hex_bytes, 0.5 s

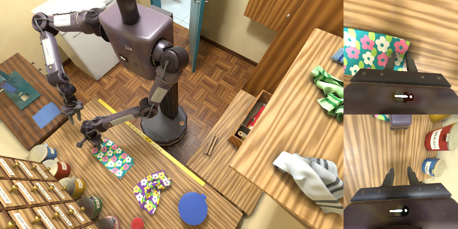R -635 908 383, -16 86 -49, -49 -50 -72, 36. L -525 1023 244, -13 95 -29, -84 5 54, 29. Base. Camera 1879, -3 91 41, 100 4 0

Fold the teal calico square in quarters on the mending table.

800800800800800800ABA7FA7798077FA7F580CF3A800800800
